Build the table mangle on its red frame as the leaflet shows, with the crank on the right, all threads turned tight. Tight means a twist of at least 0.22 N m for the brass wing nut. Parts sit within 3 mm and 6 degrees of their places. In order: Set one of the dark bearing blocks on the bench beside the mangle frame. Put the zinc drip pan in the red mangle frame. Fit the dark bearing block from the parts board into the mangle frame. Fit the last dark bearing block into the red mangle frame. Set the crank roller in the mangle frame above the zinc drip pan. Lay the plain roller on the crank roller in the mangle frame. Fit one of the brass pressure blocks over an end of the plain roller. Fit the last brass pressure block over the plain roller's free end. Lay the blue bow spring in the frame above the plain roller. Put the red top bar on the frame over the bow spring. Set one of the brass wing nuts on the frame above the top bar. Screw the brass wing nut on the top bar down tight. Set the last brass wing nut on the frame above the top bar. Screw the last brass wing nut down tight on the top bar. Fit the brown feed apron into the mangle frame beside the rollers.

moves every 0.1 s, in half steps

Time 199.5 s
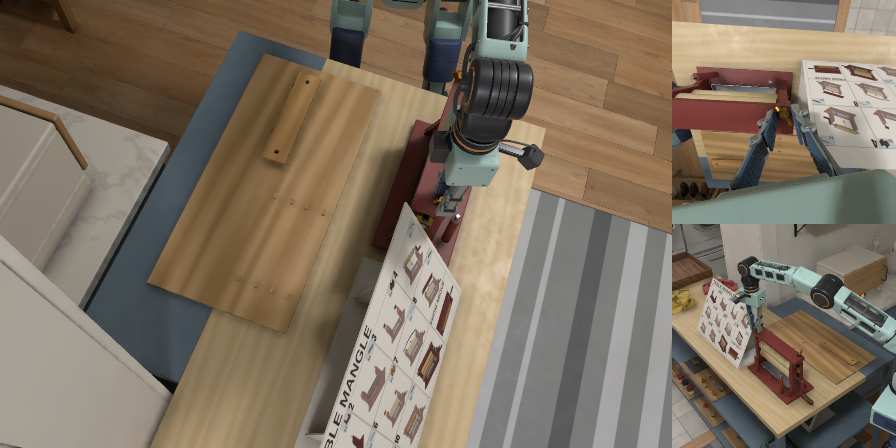C565 R554717364499600500507500400033e563648451

R500500500500396500500
R500500500500390500500
R500500500500388500500
R500500500502388500500
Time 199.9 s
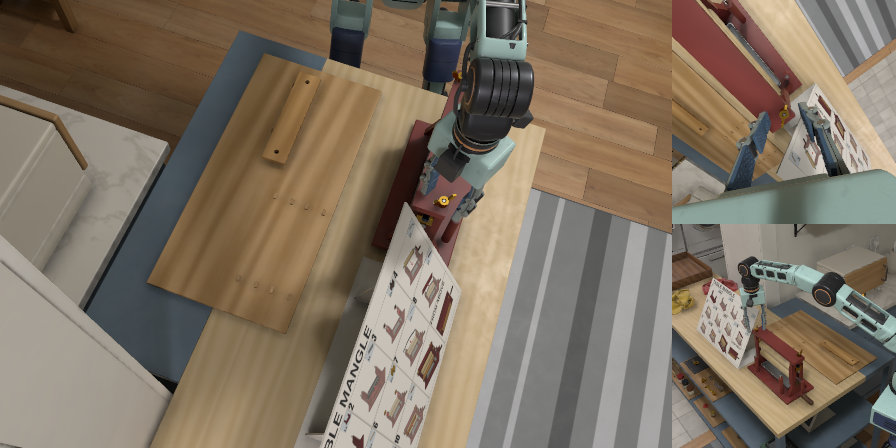C565 R554717364498600500571501430052e561647452

R500500500502390500500
R500500500500392500500
R502500500500390500500
R500500502500390500500
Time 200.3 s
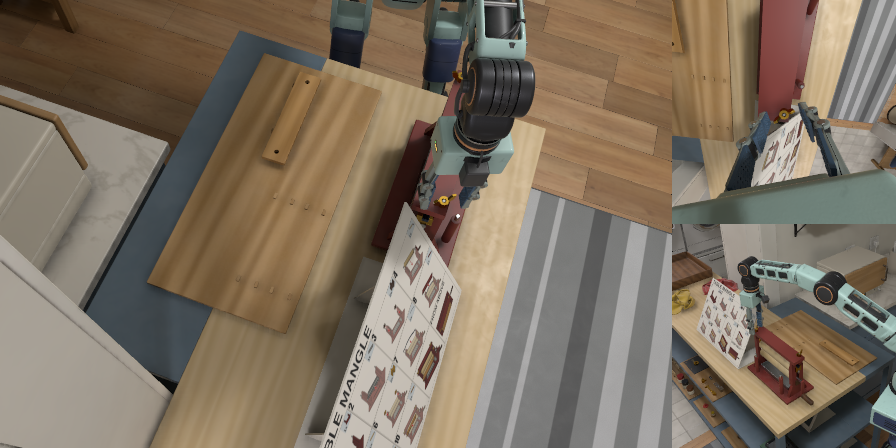C565 R554717364498600500600502505052e559647451

R500500500502388500500e496502501
R500498500502388500500
R502500500500392500500
R500500500500396500467
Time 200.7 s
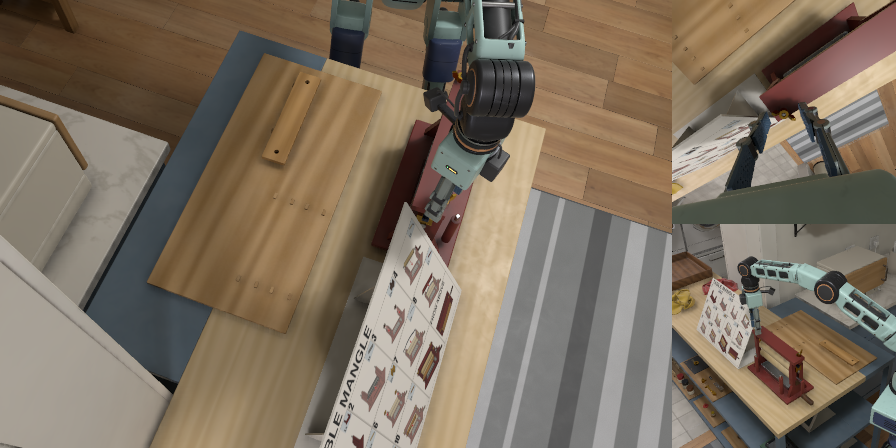C565 R554718364498600500553501585052e557647452

R498498500500416500500
R500500500500442500500
R500502500500490500500
R500500500500538500500
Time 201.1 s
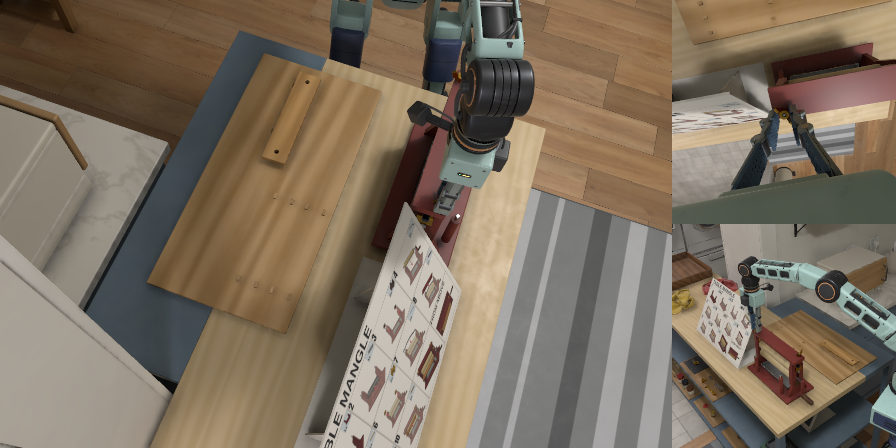C565 R554718364498600500530501595019e556647452

R500500500500576500500
R500500500500600500500
R500500500500610500500
R500500500500610500500
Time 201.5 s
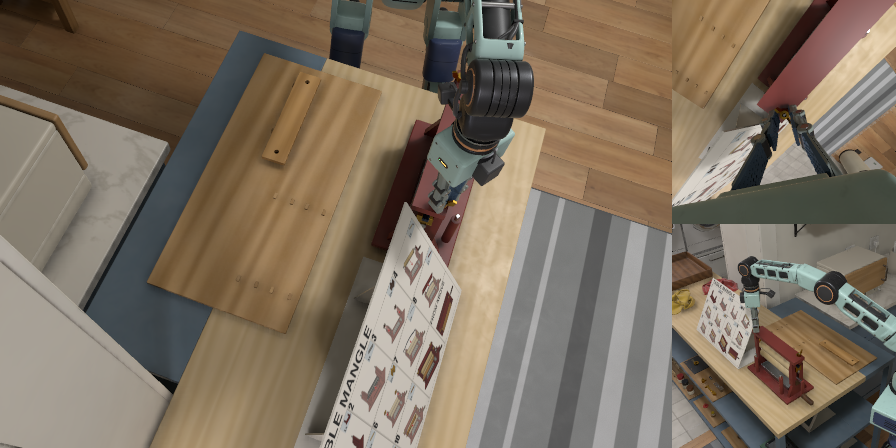C565 R554718364499600500587501550019e558647451

R500500500500608500500
R500500500500610500500
R500500500498612500500
R500500500498610502500
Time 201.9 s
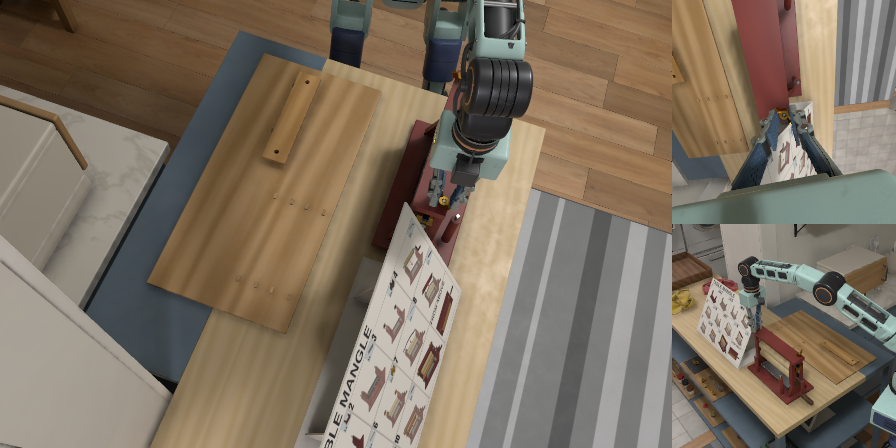C565 R554718364499600500598501479019e560647452

R500500500500610500500
R500500498500610500500
R500500498500612500500
R500500500500608500500
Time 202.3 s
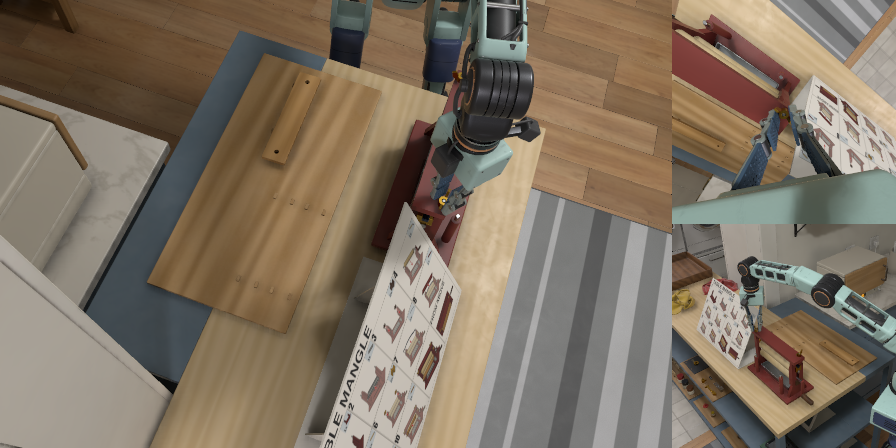C565 R554717364499600500540501409019e562648451

R500500500500610500500
R500500500500600500500
R500500500500566502500
hold
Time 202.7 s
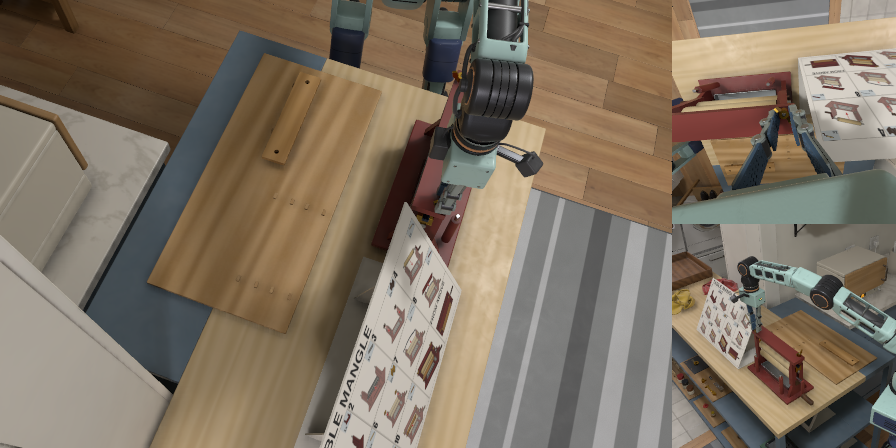C565 R554717364499600500484500401019e563649451

hold
R500500500498500500500
hold
hold
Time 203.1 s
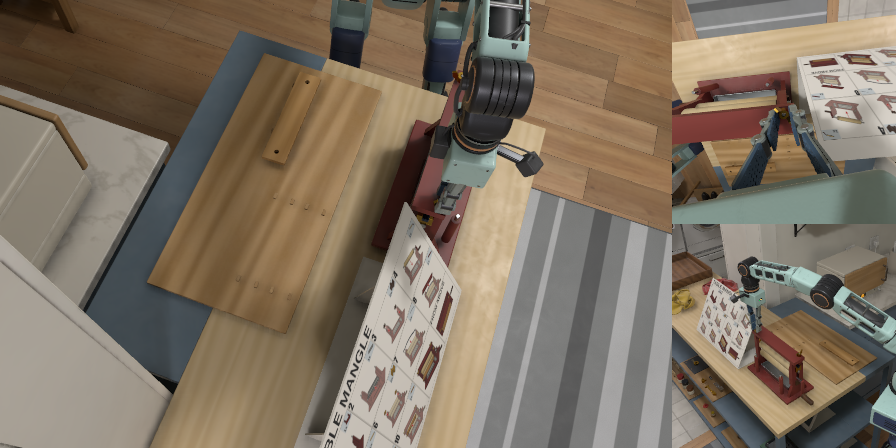C565 R554717364498600500482499402019e564648451

R500500500502454500533
R500500500502406500500
R498502500500392500500
R500500500500390500500
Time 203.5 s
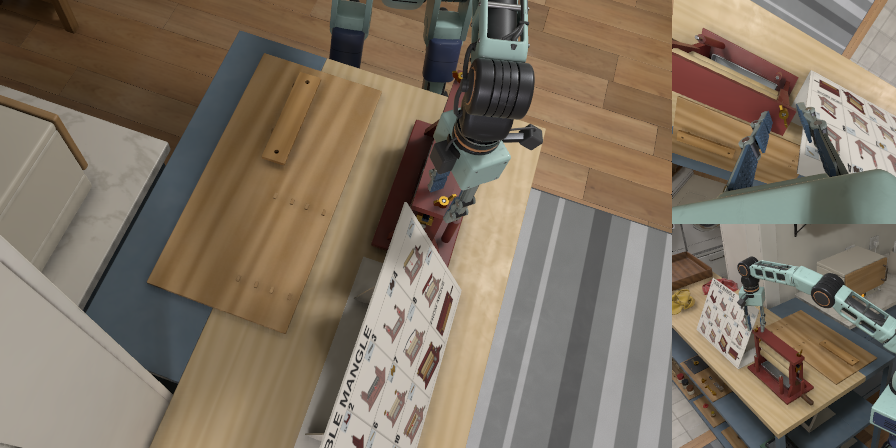C565 R554718364498600500537501407046e562648451

R500500500500390500500
R500500500502390500500
R500498502502390500500
R498500500500392500500
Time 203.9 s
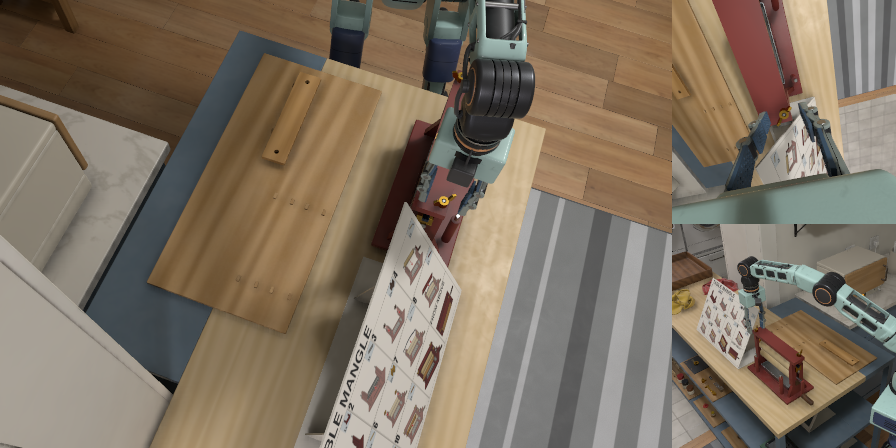C565 R554717364498600500597502475052e560647451

R500500500500392500500
R500500500502390500500
R500500500502388500500
R500500500500388500500
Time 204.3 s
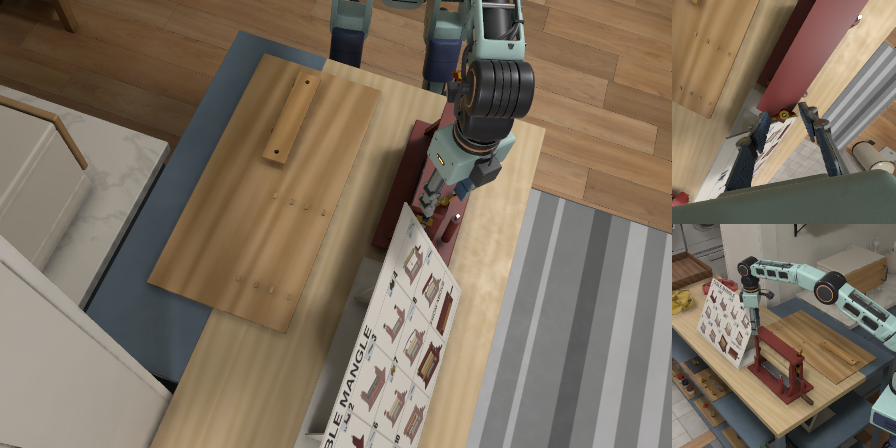C565 R554718364498600500589501546052e558647451

R500500500500390500500
R500500500500396500467
R500500500500416500500
R500498500500440500500
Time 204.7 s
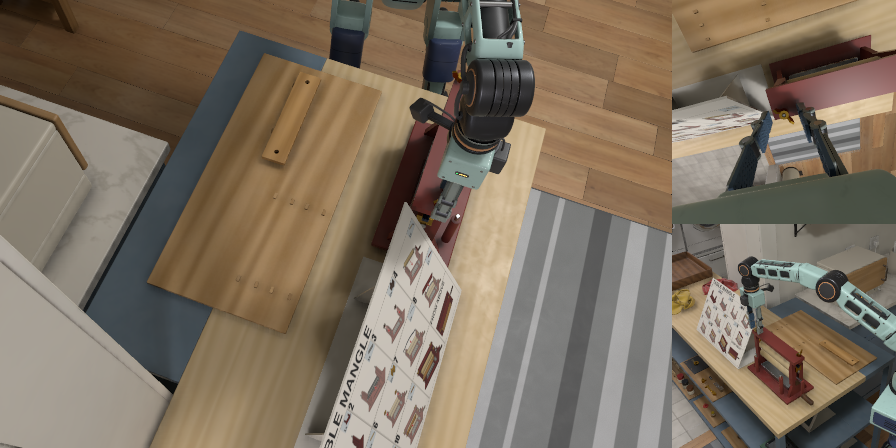C565 R554718364498600500527501596040e555647452

R500498500500490500500
R500500500500538500500
R500502500500572500500
R500500500500592500500
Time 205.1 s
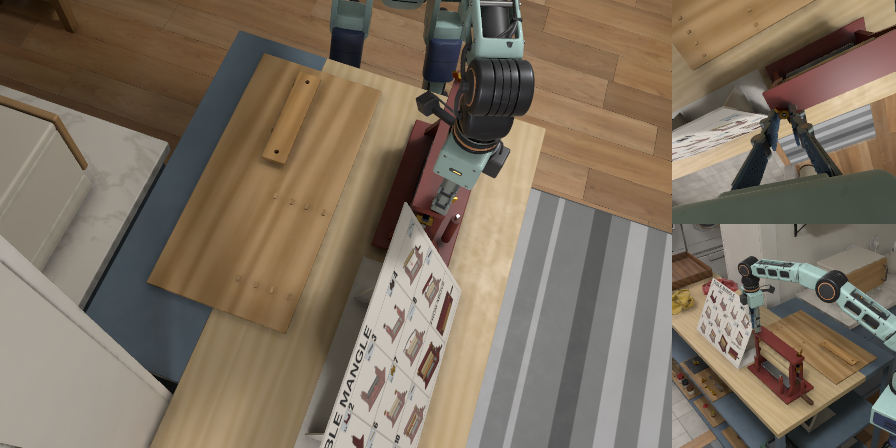C565 R554717364498600500556501583020e556647452

R500500500500600500500
R500500500500600500500
R500500500500598500500
R500500500500600500500e518502500
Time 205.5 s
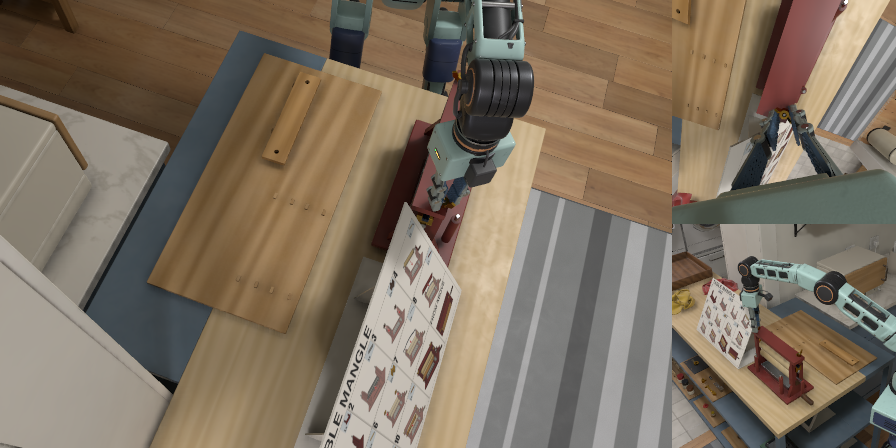C565 R554717364499600500595501530020e558647451

R500500500500598500497
R500500500500592500508
R500500500500558500500
hold
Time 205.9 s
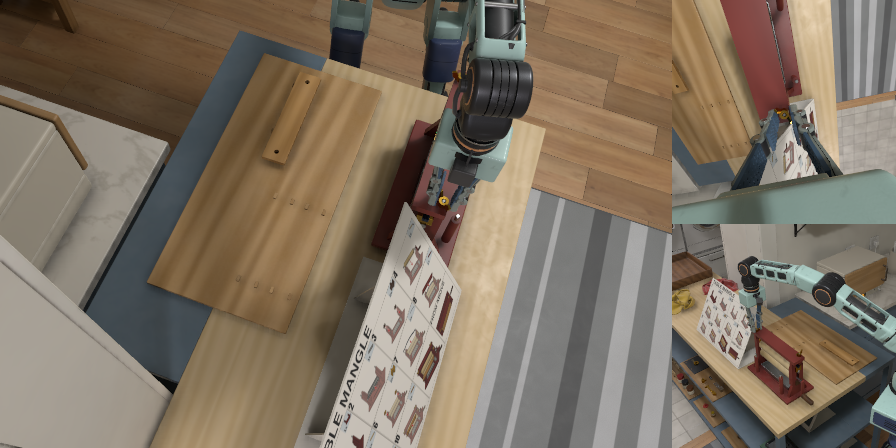C565 R554717364499600500595501470021e560648451

hold
hold
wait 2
R500500500500504500510
R500500500500504500508
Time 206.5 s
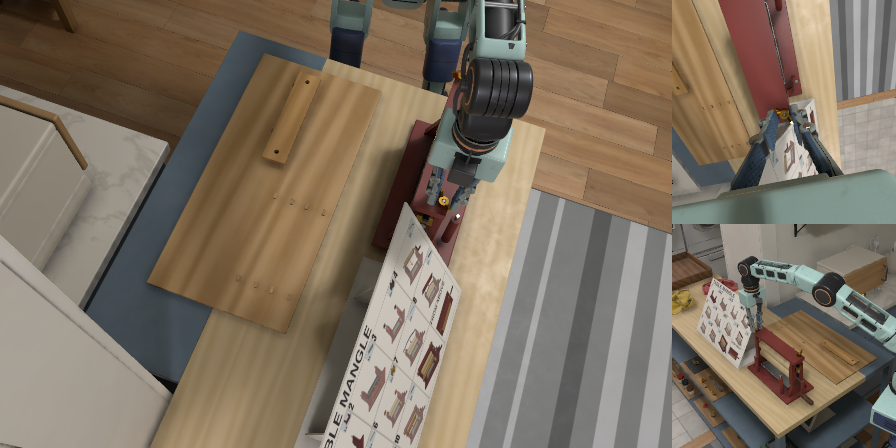C565 R554717364499600500595501469028e560648451

hold
hold
hold
hold
R500484500
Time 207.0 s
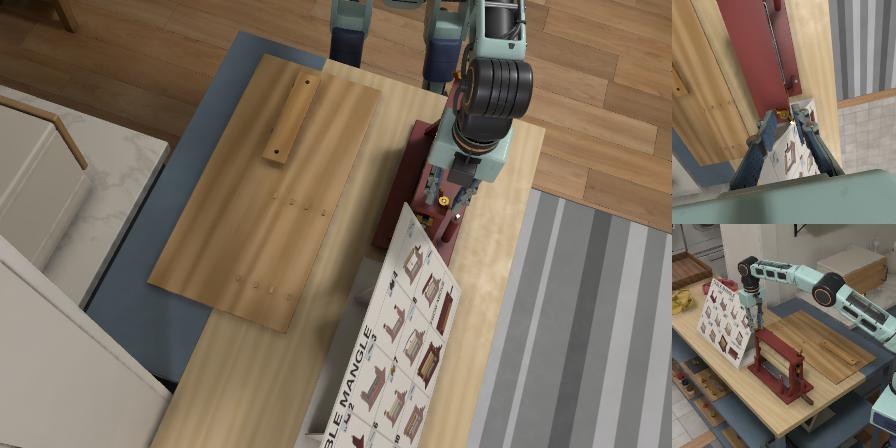C565 R554717364499600500595501468030e560648451

R497468503500500500504
R480462523498500502500
R461470546497500503509
R451486558492500502500
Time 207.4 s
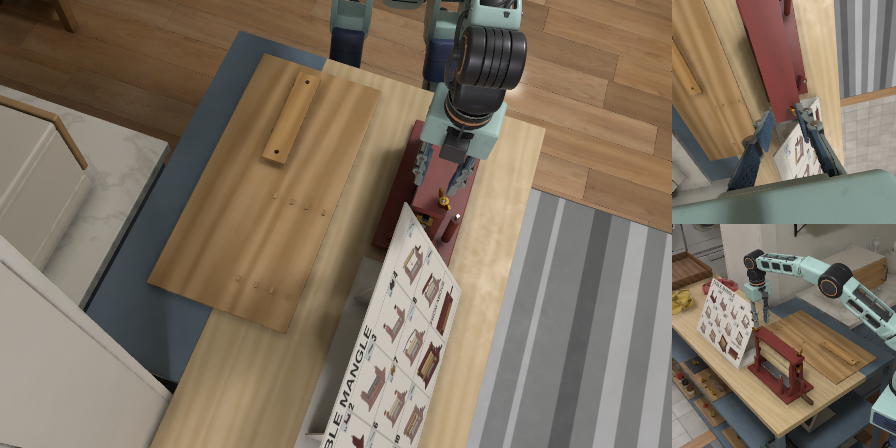C565 R550711368498600499595502468039e560638457

R446508561488500501500
R444524562482500502505
R439530569477500505500
R433536578473500506505
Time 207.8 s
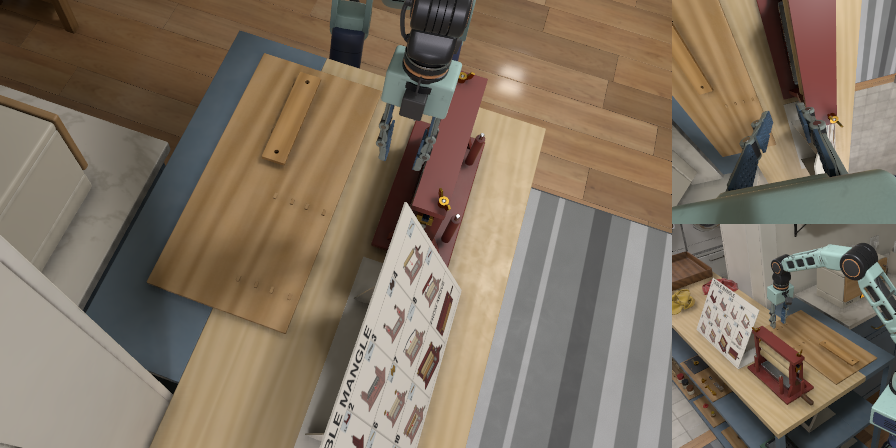C565 R535716384496598482595498468046e557618474

R434540580475500506500
R437542575481500506505
R436546572491500506500
R434548574505502505505
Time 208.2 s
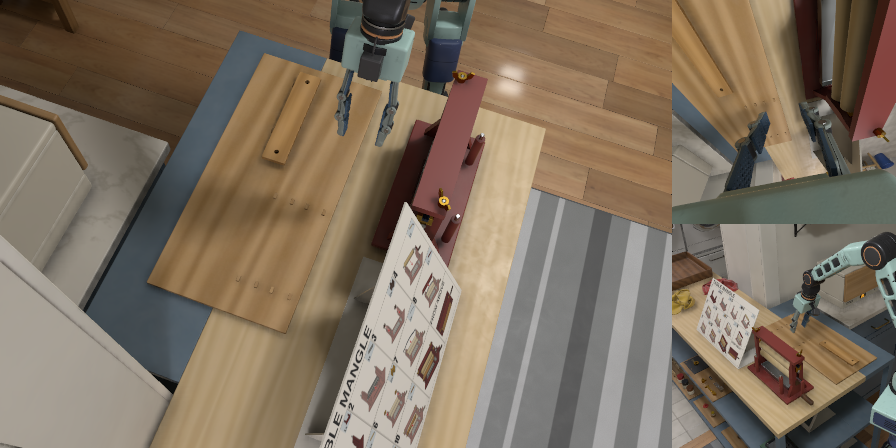C565 R523724399492595470595498469054e553609489

R436548574517502504500
R438552573525500503505
R438554573531500499500
R438556571530502497505
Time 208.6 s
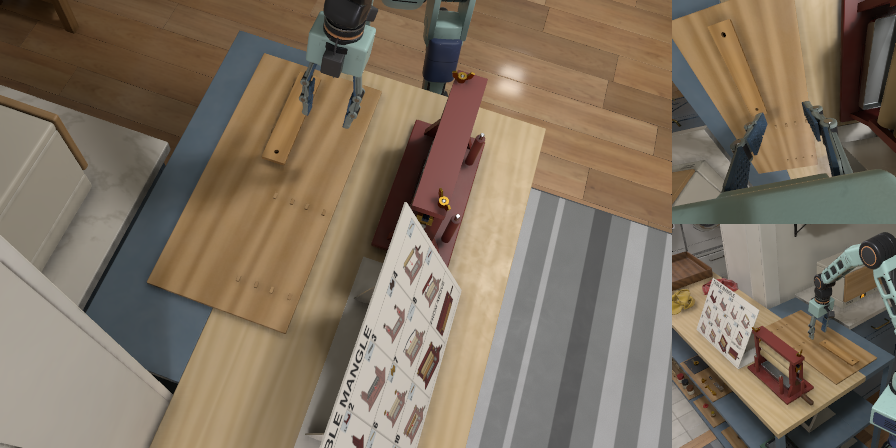C565 R507737417491599489595505469066e547611486

R439558569526502498500
R443560566522500499504
R448562561514500499500
R459556546
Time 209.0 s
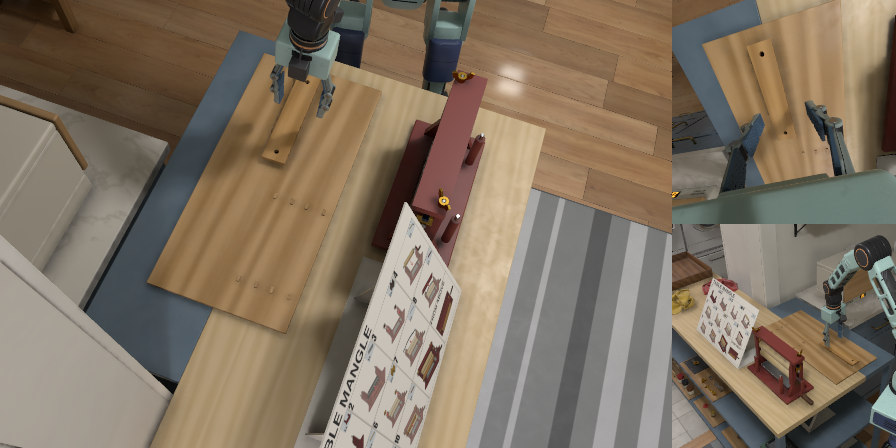C565 R495750431493600502595508469074e540617479

R474542528
R487528515500500502500
R497514505
R500502500500500502503
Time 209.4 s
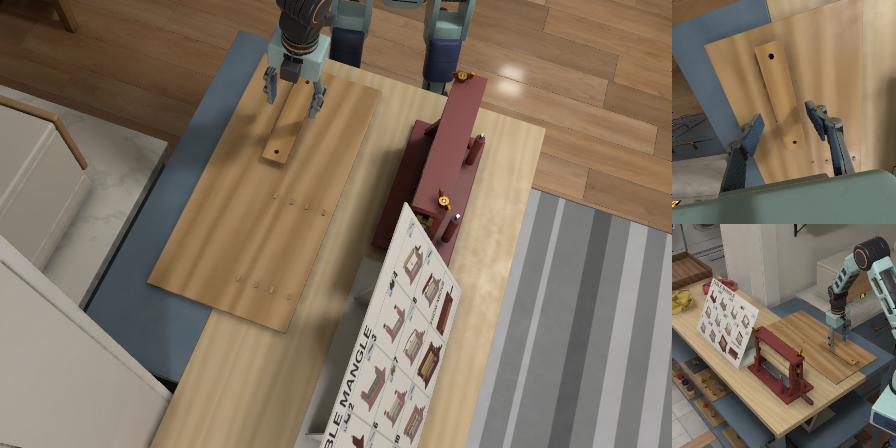C565 R492755434492600503595508469074e536620477

hold
hold
hold
hold
R502516502500502500489
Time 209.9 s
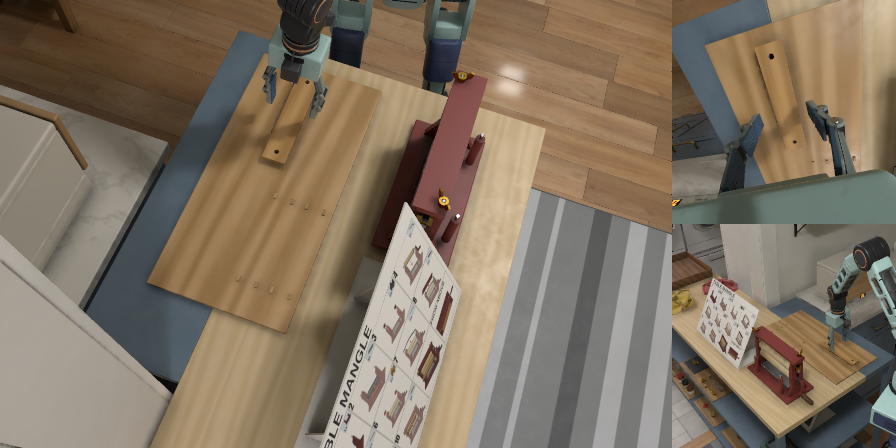C565 R492755434491600503595509469077e537620476

R503532503
R501538504
R498534502
R498526502
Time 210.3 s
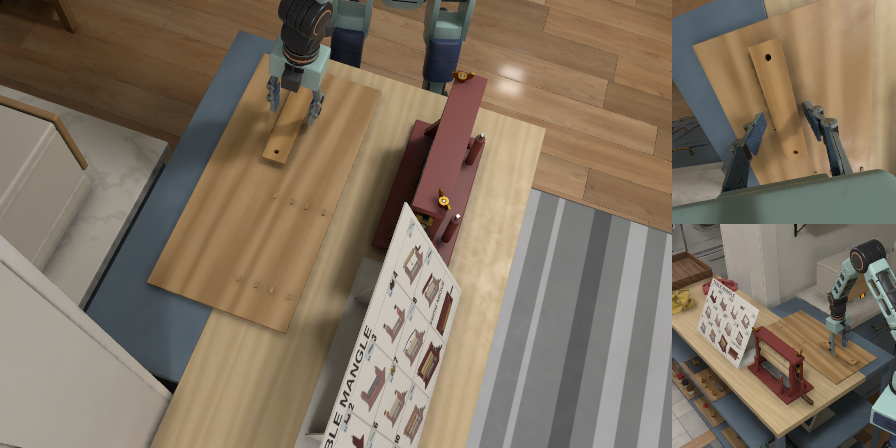C565 R492763435492600503594509468066e535624473

R498520500
hold
hold
R500500500500500500470
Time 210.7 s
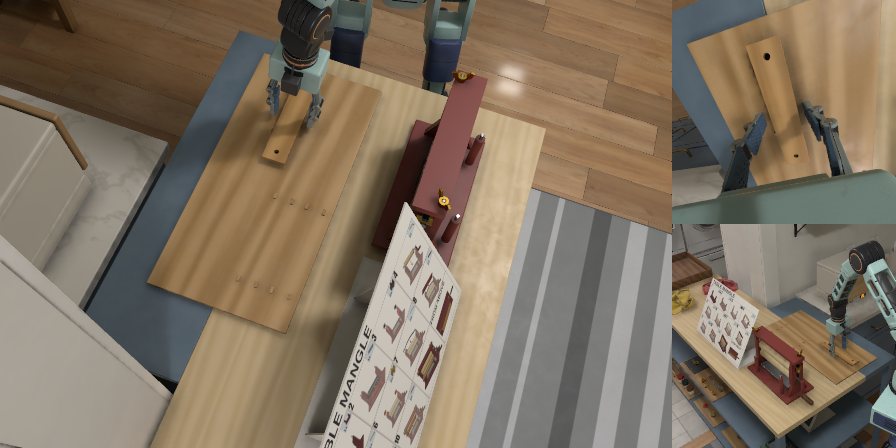C565 R492765435492600503594509468066e534625472

hold
hold
hold
hold
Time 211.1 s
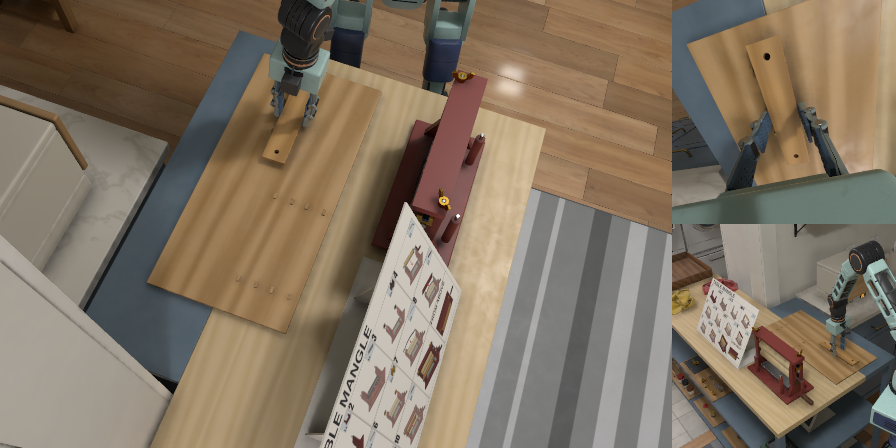C565 R492765435492600503594509468047e534625472

hold
hold
hold
R500484500
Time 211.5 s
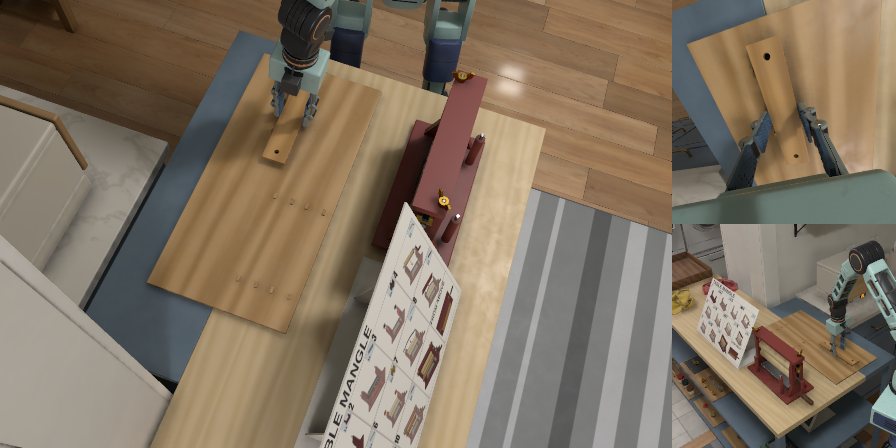C565 R492765435492600503594509468047e534625472

R500464500
R502438502
R506416499500500502500
R517402492497500505500
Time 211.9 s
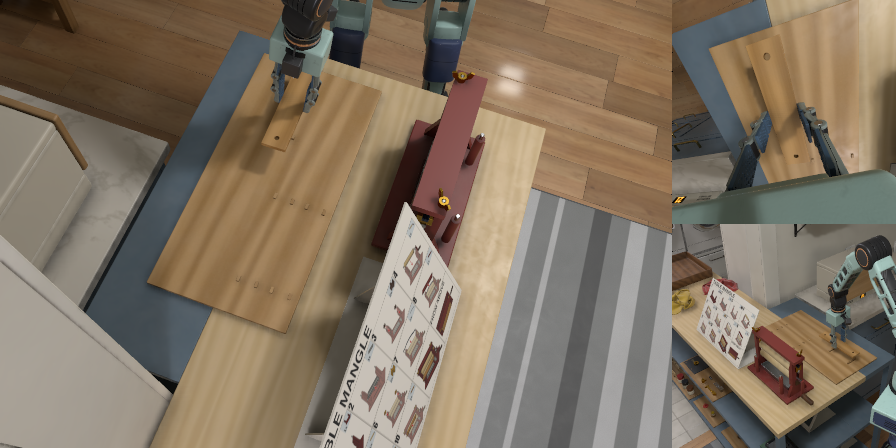C565 R493750434490600502594510468047e538618478

R528396486493500506500
R542400478489500505500
R552408474484500503500
R562416468482500502500
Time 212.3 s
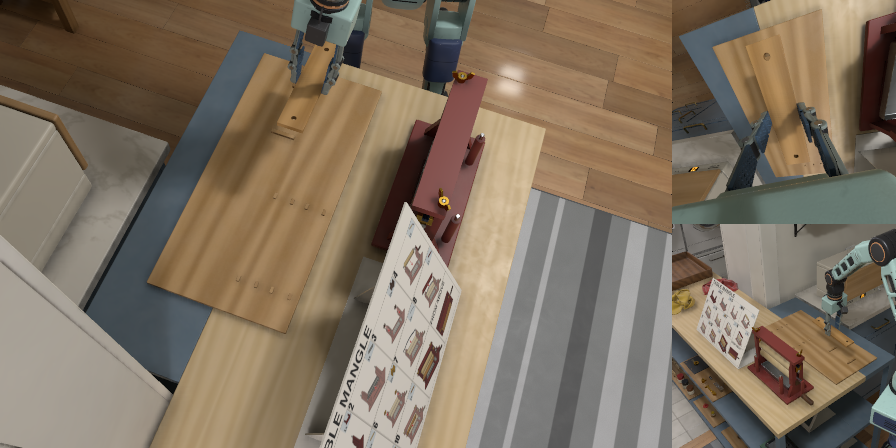C565 R503728429487599491594510467047e548607493

R572422466484498500500
R578434462487498497500
R585440457489500496500
R589446456493500495500
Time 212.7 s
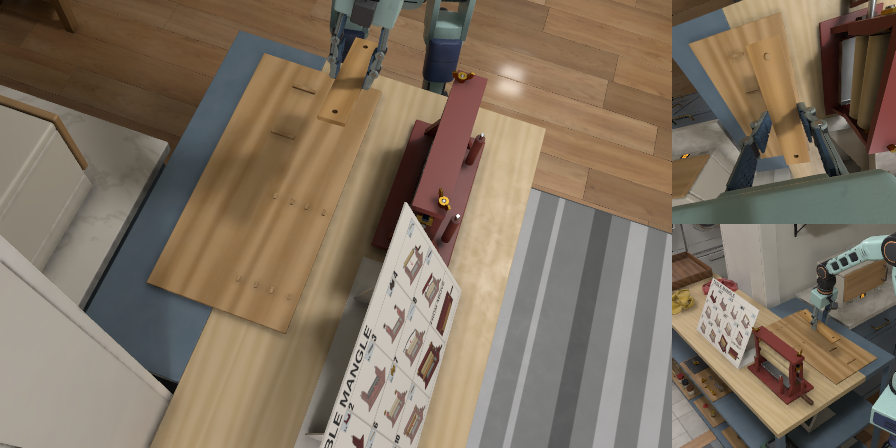C565 R521714421488598482594505467047e554602505

R592452455
R594460454499500496500
R592466455499500496500
R596472454499498494500
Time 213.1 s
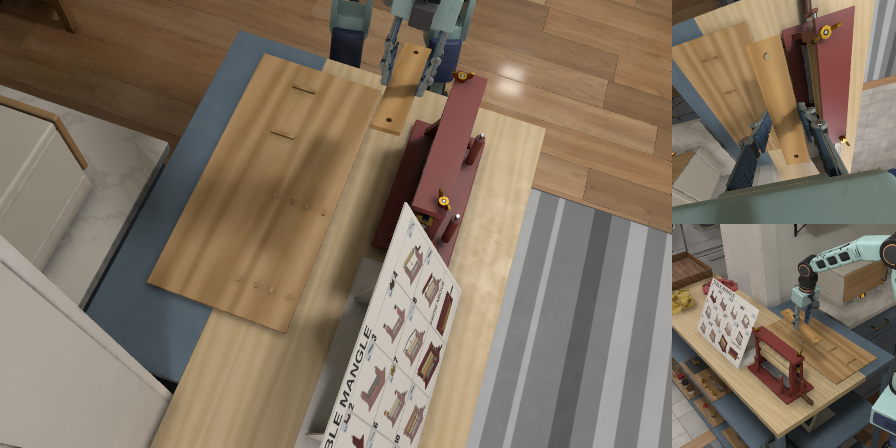C565 R541705411491598481594503467047e558602505

R598476454499498494500
R600484451499500494500
R599490449
R599496449499500496500
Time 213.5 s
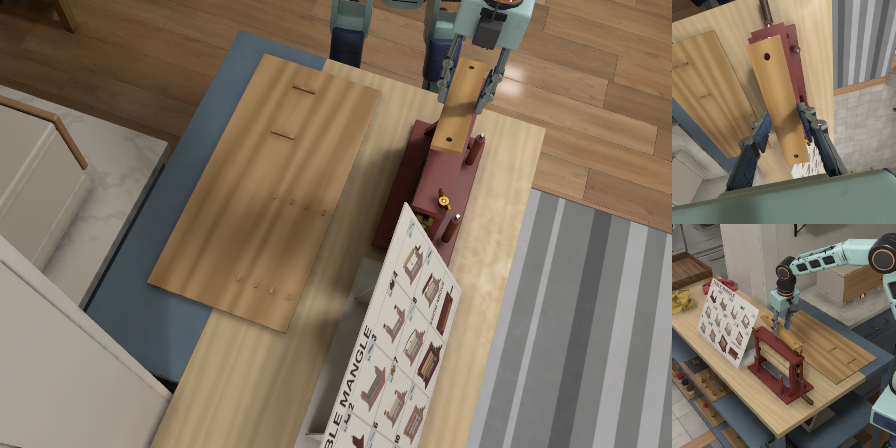C565 R563702400493598481594500467047e564605498

R596504452502500498500
R598514452507500503500
R594526451514500509500
R584544453522502516500
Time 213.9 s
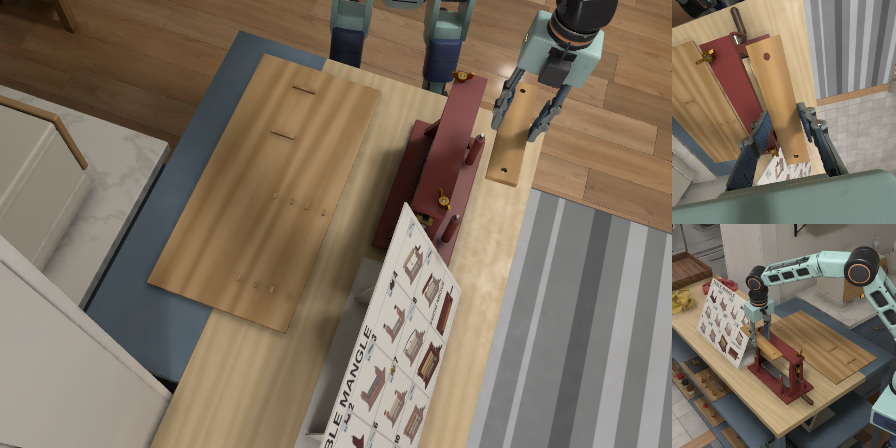C565 R584706389489599490594507467047e573614483

R571562458525502519500
R546584469523502521500
R517600484521502520500
R487598497513502512500
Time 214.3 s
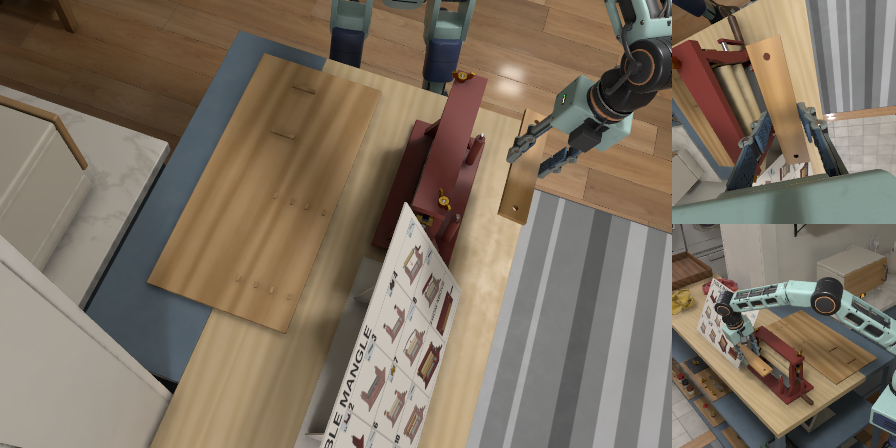C565 R593725384474596507591527468047e586637463

R466588505507502505500
R465562510502500502500
R475538508
R487518505
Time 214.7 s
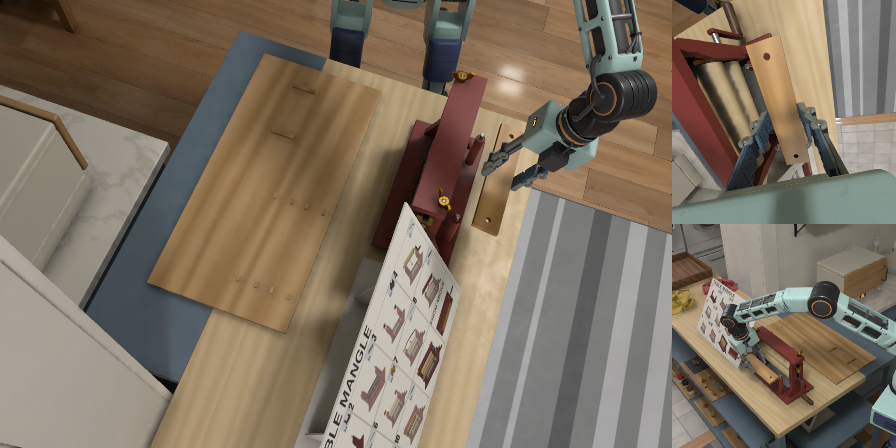C565 R586737385473596509590529468047e586642460

hold
hold
hold
R485502505
R470504511500500498500
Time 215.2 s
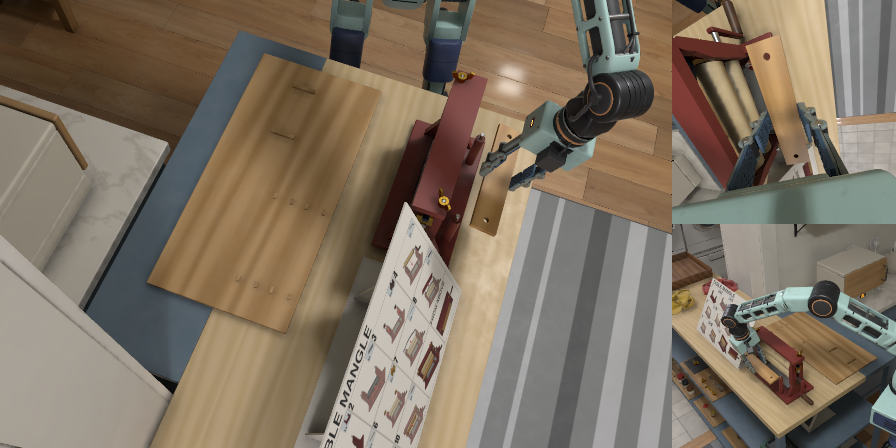C565 R586737385473596509590529468047e585641460

R460502513499500496500
R460502513499500496500
R470502511
R481502506
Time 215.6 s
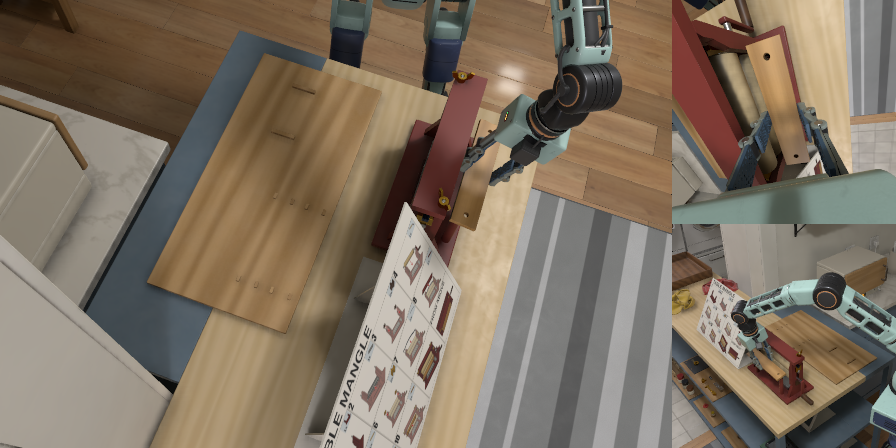C565 R577738388475596509591526468047e581636462

R489504505
R495506503500500500500
R498506500
R498508500
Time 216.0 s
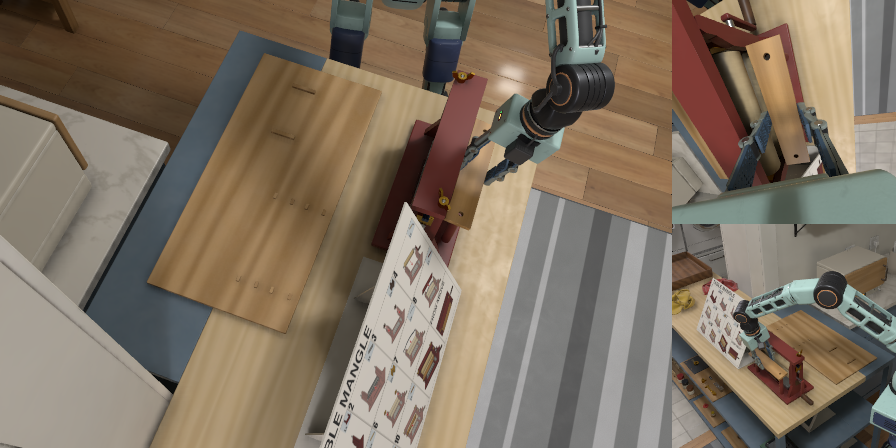C565 R575739389475596508591526468047e580635462

R498510500
R498510500
hold
hold
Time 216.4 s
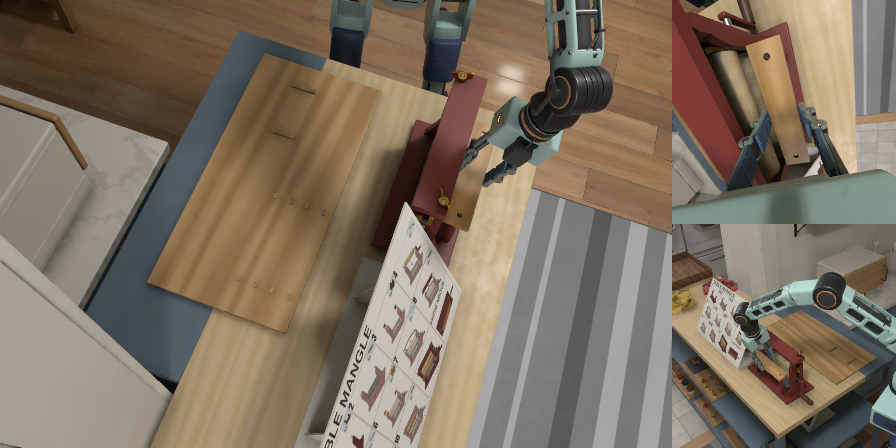C565 R575741389474596509591527468047e580636462

hold
hold
R500502500500500500510
R500502500500500500506
hold
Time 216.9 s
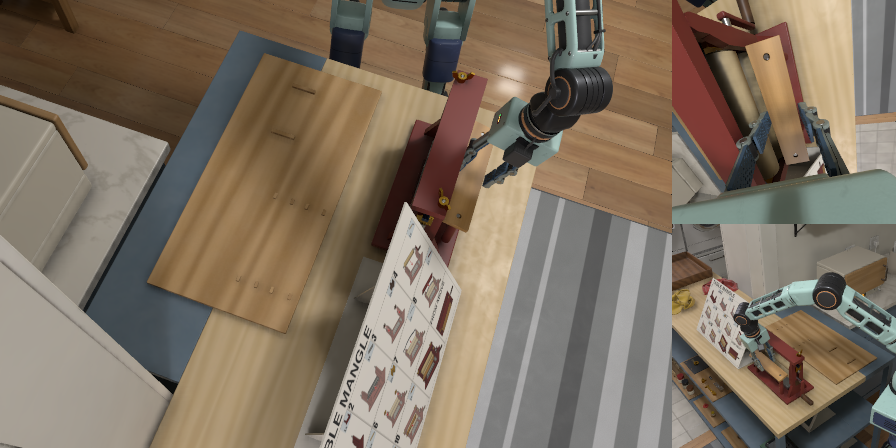C565 R575741389475596509591527468053e581636461

hold
hold
hold
R500494500
R506486499500500498504
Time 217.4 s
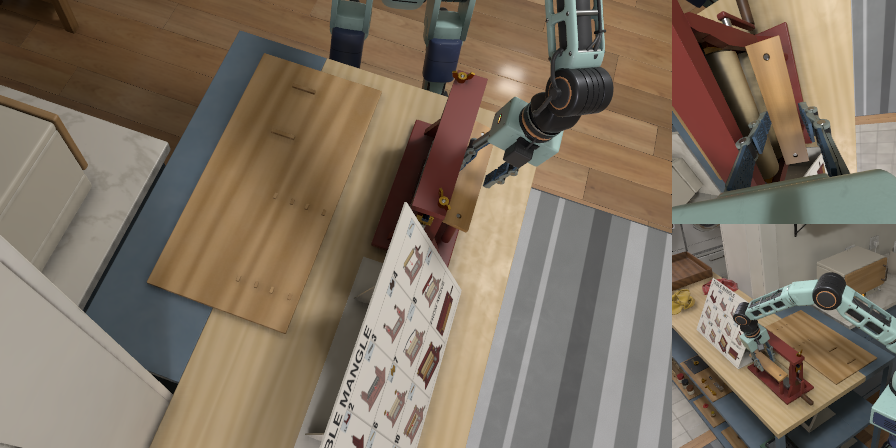C565 R576741389475596509591527468053e581636462

R519472494
R530462489500500500515
R540448485
R544434484500500500518
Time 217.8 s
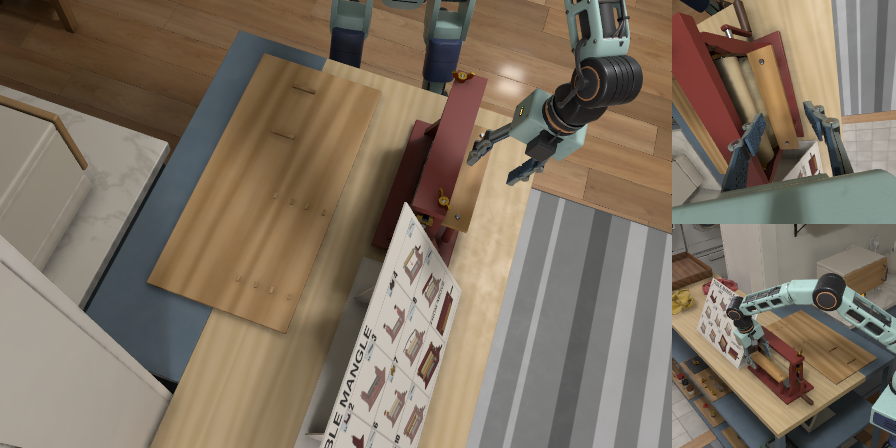C565 R582731386475596508591526468070e582636462

R544428486
R542432487500500500511
R532450489
R521468491
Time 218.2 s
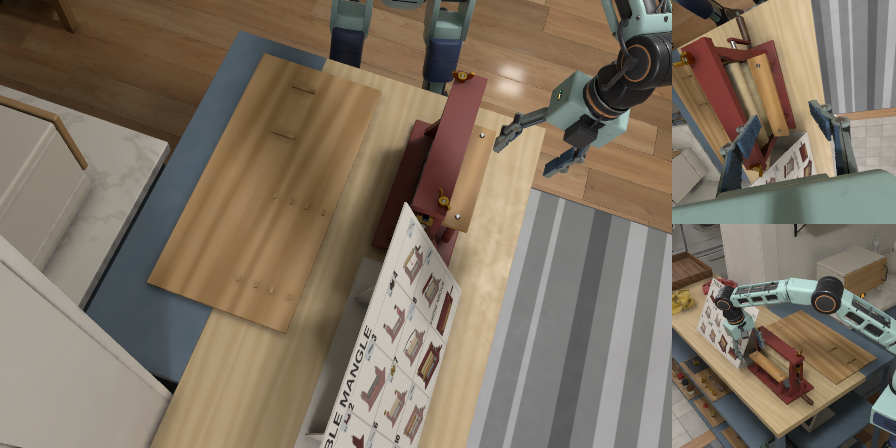C565 R591718384475597508591526468085e585638462

R509484496
hold
hold
hold
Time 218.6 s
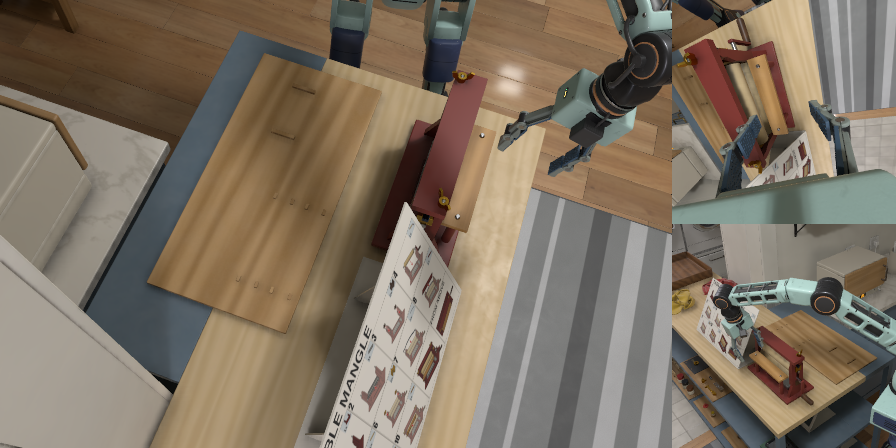C565 R591716383475596508591526468085e585638462

hold
hold
hold
hold
